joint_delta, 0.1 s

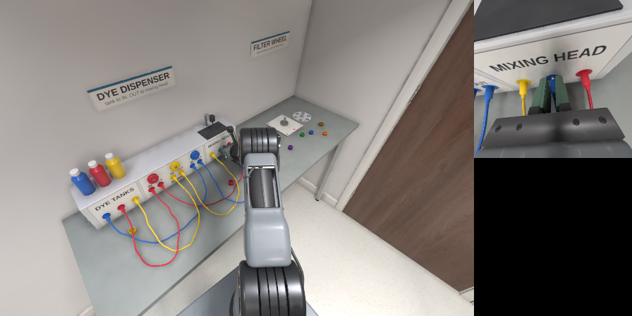R joints 35 63 78 109 36 43, 654 -294 58, 86 8 -50, 9 -100 1, 12. Torso joints 515. Base. Camera 2 117 747, 57 -43 -69, -60 -80 0

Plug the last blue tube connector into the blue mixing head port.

R488517464512500503488
